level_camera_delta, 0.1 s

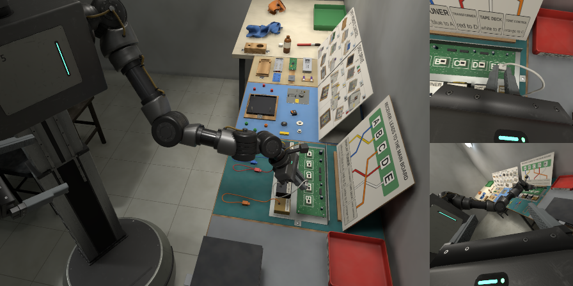R -331 420 413, 63 26 73, 62 39 -68, 110. L 257 865 721, 61 78 -14, -31 8 -95, 14. Base. Camera 1779, -3 68 74, 100 5 0

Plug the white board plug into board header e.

R500500501 L517533497492489502486 B500500500
